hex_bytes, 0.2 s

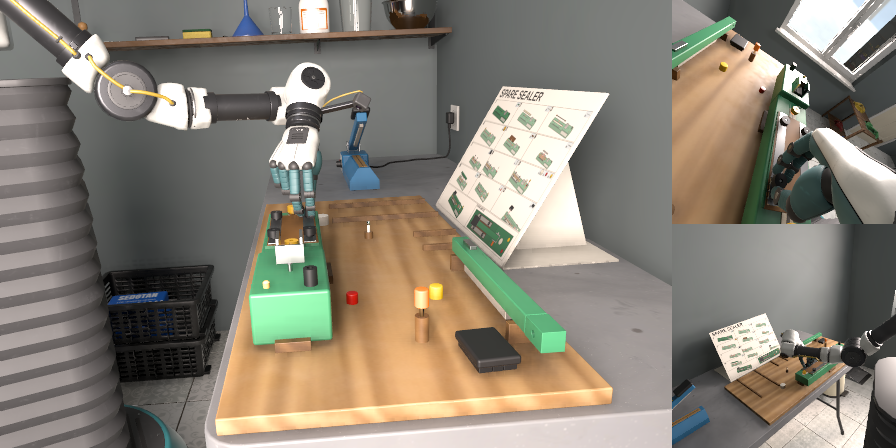R -58 222 909, 0 100 0, -19 0 -98, 11, tips 14 33 124, 24 59 126, 5 58 125, -10 42 56, -22 42 51. Base. Camera 315, -1 27 96, 100 5 0

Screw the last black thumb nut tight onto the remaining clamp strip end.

80D7FD7F17FF806631D467F579880E80685080A80884480C800800800800800800800800800
